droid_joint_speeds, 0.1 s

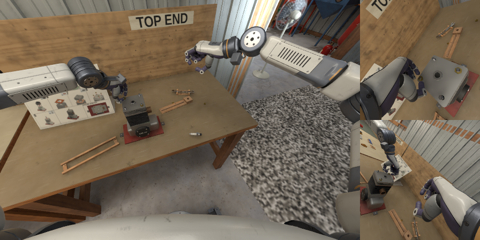R joints 92 43 -85 89 122 -34 -34, 633 -51 360, 21 45 -87, 37 78 50, 11, tips 18 29 107, 18 65 108, 6 44 74, -10 41 66, -21 39 59. L joints 101 59 -107 105 67 -54 49, 600 268 221, 0 0 -100, -99 12 0, 11, tips 18 -29 106, 17 -65 108, 7 -44 74, -10 -40 66, -21 -39 60. Torso joints 769. Base. Head 0 50. Camera 126 1 635, 64 0 -77, 0 -100 0

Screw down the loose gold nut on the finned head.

[0.02, 0.00, 0.00, 0.00, 0.00, -0.01, 0.01, 0.89, 0.000, 0.000, 0.000, 0.000, 0.000, 0.000, 0.000, 0.000, 0.000, 0.000, 0.000, 0.000, 0.000, 0.000, 0.000, 0.03, -0.50, -0.02, 0.02, -0.42, -1.38, 2.25, 0.88, 0.000, 0.000, 0.000, 0.000, 0.000, 0.000, 0.000, 0.000, 0.000, 0.000, 0.000, 0.000, 0.000, 0.000, 0.000, -0.008, 0.000, 0.000, 0.00, 0.00, 0.00]
